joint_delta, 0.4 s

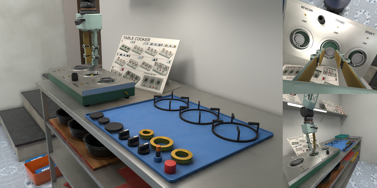R joints -9 39 105 0 36 -1, 780 124 159, 1 0 -100, -18 98 0, 46. Torso joints 148. Base. Camera 191 -1209 427, 54 79 -30, 83 -56 0

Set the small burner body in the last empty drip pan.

R500509501499492502491 B500500500
